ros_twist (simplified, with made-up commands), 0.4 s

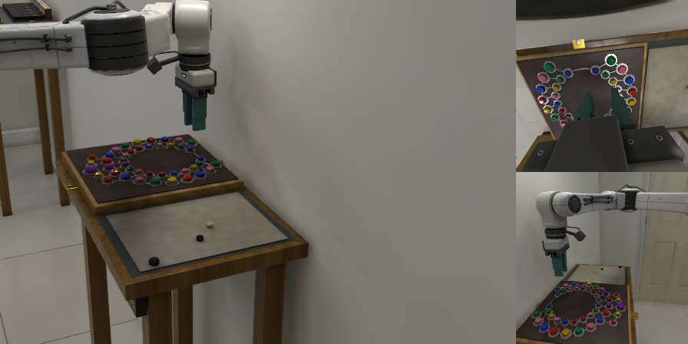R 893 -58 126, 1 0 -100, -16 -99 0, 30. Base. Camera 108 -1163 600, 61 69 -40, 76 -65 4

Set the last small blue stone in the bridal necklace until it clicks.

twist: {linear: {x: -0.027, y: -0.007, z: 0.029}, angular: {x: 0.02, y: 0.01, z: 0.00}}
gripper: {position: 0.070}
cmd_vel: {linear: {x: 0.000, y: 0.000}, angular: {z: 0.000}}
